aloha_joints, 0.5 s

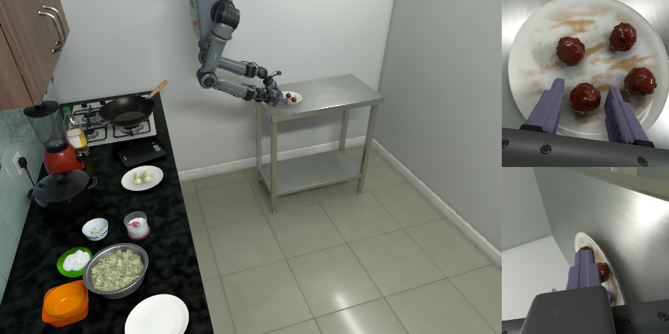R joints -27 -8 -8 91 -3 0 77, 409 -98 60, 89 19 -41, -40 -9 -91, 0. L joints -15 -10 -19 88 12 -39 163, 432 37 31, 57 -19 -80, -31 -95 0, 49. Torso joints 656. Base. Camera -372 -2094 1088, 21 78 -58, 96 -28 -3
[-0.254, -0.167, -0.324, 1.538, 0.212, -0.678, 2.838, 0.52, -0.475, -0.138, -0.142, 1.587, -0.052, -0.004, 1.337, 0.00, 0.656, 0.000, 0.000, 0.000]

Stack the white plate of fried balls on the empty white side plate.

[-0.343, -0.129, -0.344, 1.855, 0.337, -0.907, 2.762, 0.52, -0.474, -0.137, -0.141, 1.585, -0.052, -0.003, 1.338, 0.00, 0.656, 0.000, 0.000, 0.000]
